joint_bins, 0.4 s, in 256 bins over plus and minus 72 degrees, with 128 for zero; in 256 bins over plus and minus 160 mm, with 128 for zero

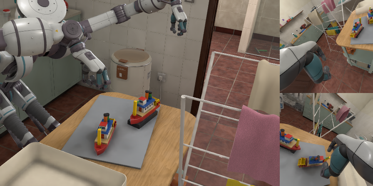R joints 3 122 57 124 84 -77 74, 662 -257 254, 4 0 -100, 97 -22 4, 30, tips 24 23 134, 24 93 136, 9 54 93. L joints 151 70 -86 84 -73 83 163, 744 499 306, 0 0 -100, -82 57 0, 13, tips 24 -35 133, 26 -81 135, 9 -54 93. Torso joints 274. Camera 1316 -1270 891, -36 80 -48, 90 44 7

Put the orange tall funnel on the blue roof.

done
